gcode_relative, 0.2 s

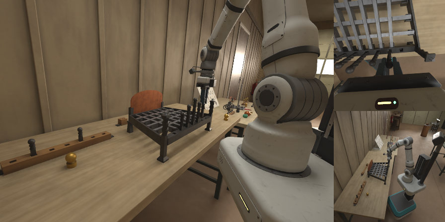R 172 -394 186, -1 1 -100, -57 -82 0, 18. Base. Camera 339 382 329, 2 -97 -26, -100 -4 7

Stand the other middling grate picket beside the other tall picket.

G91 G1 X-0.2 Y0.4 Z-3.7 A0.0 B0.0 C0.0 S0.0
